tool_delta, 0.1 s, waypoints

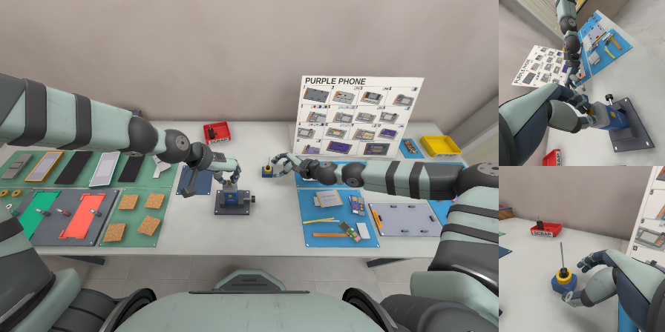R 98 579 393, -70 71 0, 1 0 100, 50, tips 13 9 104, 20 71 106, 5 71 105, -8 33 56. L -61 466 275, 1 100 0, -93 1 -37, 13, tips 13 -27 105, 20 -52 105, 6 -52 106, -8 -34 55. Base. Head 0 55. Camera 622, 0 82 57, 100 0 0

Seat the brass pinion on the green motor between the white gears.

R499500501t500500500i500500500m500500500r500500500 L501503512499500500499t500500500i501498500m500500500r500500498 B500500500 E501500
